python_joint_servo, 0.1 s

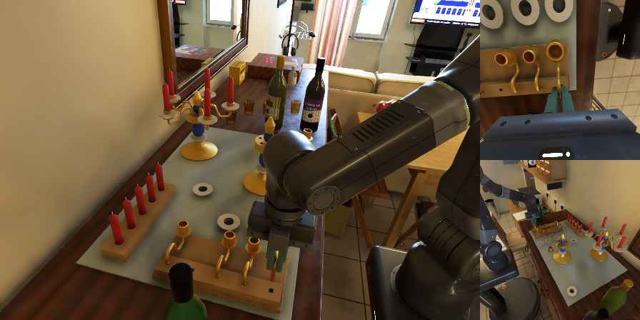R joints -30 18 102 3 58 119, 415 141 97, 0 5 -100, -100 1 0, 7. Torso joints 513. Base. Camera 408 521 563, 18 -82 -54, -97 -25 4
arm.servo_j([-0.525, 0.319, 1.782, 0.047, 1.014, 2.077])
arm.gripper.move(0.007)
torso.move(0.513)
base.move(0.000, 0.000, 0.000)

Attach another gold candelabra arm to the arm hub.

arm.servo_j([-0.442, 0.272, 1.747, 0.046, 1.102, 1.998])
arm.gripper.move(0.000)
